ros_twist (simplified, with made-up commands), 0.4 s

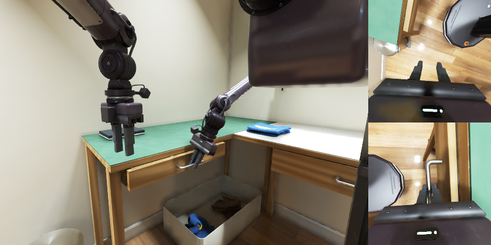R 423 -13 731, 23 35 -91, 97 1 25, 12. L 353 303 887, 0 -1 -100, -97 -26 0, 36. Base. Camera -73 452 1031, 76 -63 -17, -64 -77 0

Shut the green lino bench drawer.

right_twist: {linear: {x: 0.036, y: 0.001, z: 0.000}, angular: {x: 0.00, y: 0.00, z: 0.00}}
right_gripper: {position: 0.009}
left_twist: {linear: {x: 0.000, y: 0.000, z: 0.000}, angular: {x: 0.00, y: 0.00, z: 0.00}}
left_gripper: {position: 0.036}
cmd_vel: {linear: {x: 0.000, y: 0.000}, angular: {z: 0.000}}
